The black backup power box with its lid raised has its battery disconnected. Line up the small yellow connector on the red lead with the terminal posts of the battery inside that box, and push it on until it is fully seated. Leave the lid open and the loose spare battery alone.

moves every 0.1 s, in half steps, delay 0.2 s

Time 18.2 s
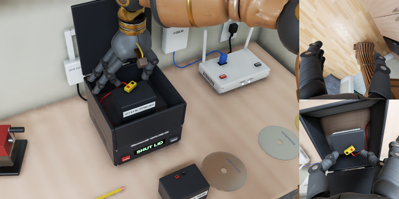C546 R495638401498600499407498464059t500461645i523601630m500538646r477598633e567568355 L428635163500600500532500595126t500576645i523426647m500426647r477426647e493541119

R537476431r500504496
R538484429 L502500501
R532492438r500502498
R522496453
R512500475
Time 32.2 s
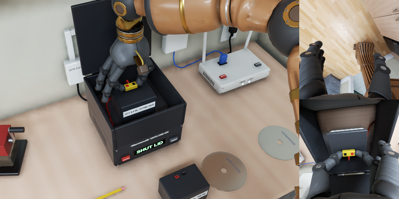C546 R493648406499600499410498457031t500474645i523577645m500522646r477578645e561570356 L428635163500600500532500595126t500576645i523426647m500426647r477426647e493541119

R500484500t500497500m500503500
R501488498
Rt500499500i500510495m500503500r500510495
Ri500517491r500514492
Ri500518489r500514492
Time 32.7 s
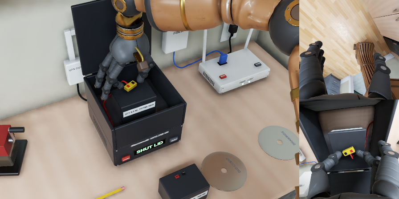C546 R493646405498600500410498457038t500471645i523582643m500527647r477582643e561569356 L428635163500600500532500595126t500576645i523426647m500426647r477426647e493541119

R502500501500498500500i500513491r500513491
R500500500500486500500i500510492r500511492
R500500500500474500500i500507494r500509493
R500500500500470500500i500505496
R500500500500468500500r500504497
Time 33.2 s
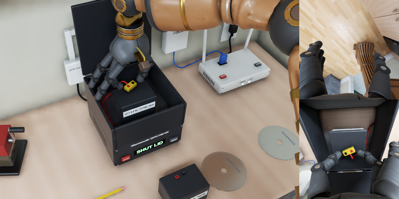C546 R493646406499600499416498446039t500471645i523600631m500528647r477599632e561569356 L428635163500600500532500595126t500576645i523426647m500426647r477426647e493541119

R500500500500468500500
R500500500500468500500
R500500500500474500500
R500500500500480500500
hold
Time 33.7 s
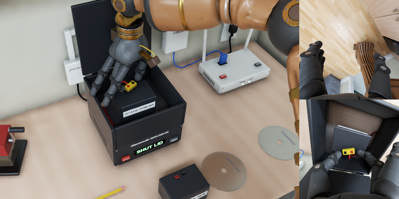C546 R493646406499600499433498426039t500471645i523602629m500528647r477602629e560569356 L428635163500600500532500595126t500576645i523426647m500426647r477426647e493541119

hold
R503498499500500500500
hold
R500500500t500504500m500496500
R500502500t500509500m500495500
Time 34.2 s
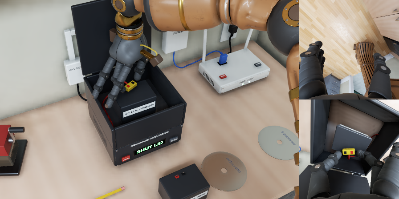C546 R493646406499600499437498422039t500471645i523602629m500528647r477602629e560569356 L428635163500600500532500595126t500576645i523426647m500426647r477426647e493541119

R500502500t500504500
Rt500504500m500495500
Rt500499500m500495500
R500502500m500495500
Rt500505499i500499501m500493498r500499501
R500500500500510500500t500506498i500496503r500496504
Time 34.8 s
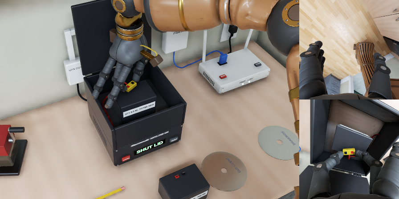C546 R493647406499600499437498422028t500475645i523602629m500521647r477602629e560570356 L428635163500600500532500595126t500576645i523426647m500426647r477426647e493541119

R502502501500522500500t500508498i500495504m500493497r500495504
R502502501499530502500i500495504m500494498
R500502500499534502500t500506499i500495504r500497502
R500504500500536500500t500505499m500494498r500496503
R500506500498536499500i500497503m500494499
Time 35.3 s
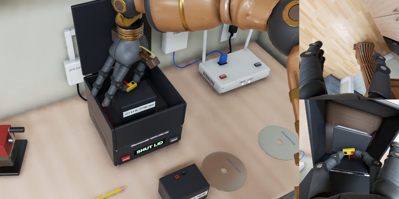C546 R493646406498600499424498435023t500478644i523597633m500519645r477597633e561570356 L428635163500600500532500595126t500576645i523426647m500426647r477426647e493541119

R500506500498532499500t500504499i500497502m500493498r500496503
R500506500500526500500t500505499i500497502m500492498r500496503
R501506498500514500500t500506498i500499501m500491497r500495503
Rt500507498i500497502m500490497
Rt500507498m500489496r500496503
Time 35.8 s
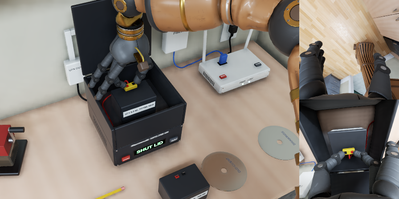C546 R493646406498600499409498460019t500480644i523593637m500517645r477592638e561570356 L428635162500600500532500595126t500576645i523426647m500426647r477426647e493541119

R502506501i500499501m500488496r500496502
Rt500507498i500498501m500487495r500495503
R502510501i500497502m500485495
R502514501t500508497i500498501m500484494r500496502
R502520501t500509497i500497502m500483493r500496502
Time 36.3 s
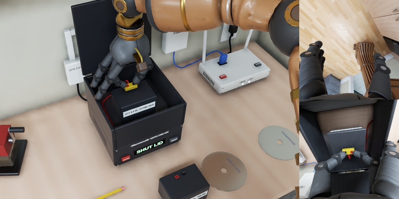C546 R493646406498600499409498460017t500482643i523589640m500517645r477585641e561570356 L428635162500600500532500595126t500576645i523426647m500426647r477426647e493541119

R502524501i500496502r500495502
R502526501
R502528501i500497502m500482493r500496502
Rt500509497i500496502
hold
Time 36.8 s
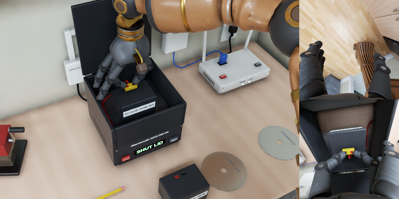C546 R493647406497600500409498460017t500483643i523585642m500517645r477580644e561570356 L428635162500600500532500595126t500576645i523426647m500426647r477426647e493541119

Ri500498501
Ri500498501
R502526501
R502512501t500502499i500504498m500491496r500506497
R502498501t500488502i500512492m500507501r500516491
R503488499498502499500t500479502i500520486m500519501r500517490
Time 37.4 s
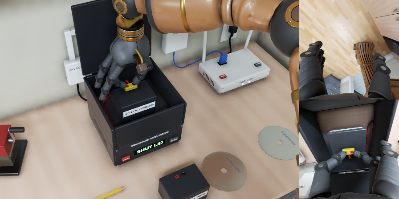C546 R493647406498600500409498460017t500483643i523581644m500517645r477579645e561570356 L428636162500600500532500595126t500576645i523426647m500426647r477426647e493541119

R504476495t500477502i500517488m500522502r500513491
R509462482m500517501r500512491
R513454468t500492500i500505496m500507500
R522458453m500502500
R532466438r500503498
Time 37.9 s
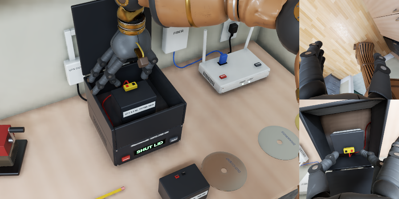C546 R495638401498600499408498460059t500461645i523602630m500538646r477601631e566568355 L428635162500600500532500595126t500576645i523426647m500426647r477426647e493541119

R537476431i500501499
R538484429
R532492438
R522496453
R512500475
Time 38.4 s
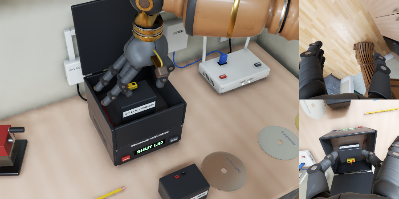C546 R503633384497600500408497460060t500461645i523601630m500538647r477603629e586581358 L428635163500600500532500595126t500576645i523426647m500426647r477426647e493541119

hold
hold
hold
hold
hold
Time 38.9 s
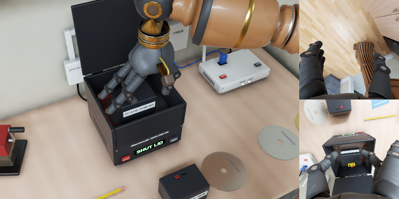C546 R505633381498600499408498460060t500461645i523601630m500538647r477603629e588586359 L428635163500600500532500595126t500576645i523426647m500426647r477426647e493541119

hold
hold
hold
hold
hold
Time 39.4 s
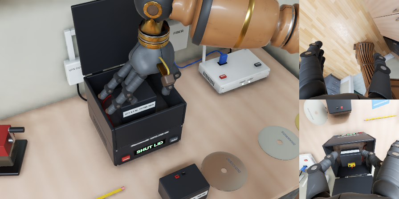C546 R505633381498600499408498460060t500461645i523601630m500538647r477603629e588586359 L428635163500600500532500595126t500576645i523426647m500426647r477426647e493541119

hold
hold
hold
hold
hold
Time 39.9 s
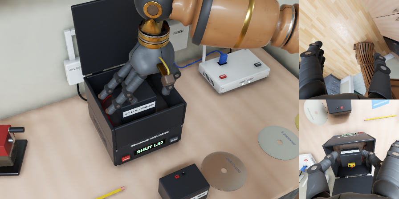C546 R505633381498600499408498460060t500461645i523601630m500538647r477603629e588586359 L428635163500600500532500595126t500576645i523426647m500426647r477426647e493541119

done
